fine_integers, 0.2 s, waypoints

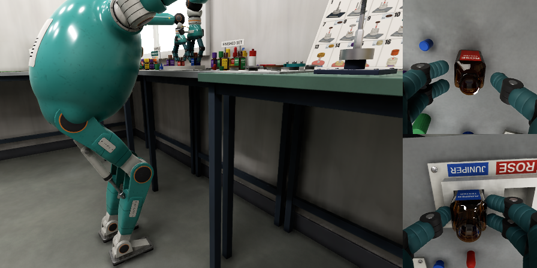R 400 -124 914, 1 0 -100, -1 100 0, 35, tips 0 -27 145, 12 25 147, -12 24 147. L 575 298 929, 0 -1 -100, 28 -96 1, 45, tips 0 31 145, 12 -31 147, -12 -30 146. Base. Camera -270 -1100 883, 56 78 -28, 81 -58 -2
40010,-12430,91430,-131,31365,-3,3509,0,-2745,14522,1152,2497,14671,-1151,2450,14658,57546,29818,92901,31021,4378,38,4464,0,3132,14530,1151,-3056,14675,-1151,-3028,14641,0,0,0

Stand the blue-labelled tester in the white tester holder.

39991,-12435,91449,-130,31368,-1,4132,0,-2996,14526,1151,2897,14671,-1152,2766,14654,57572,29719,91202,31011,4355,53,4049,0,2732,14530,1151,-2656,14675,-1152,-2628,14641,3,1,0
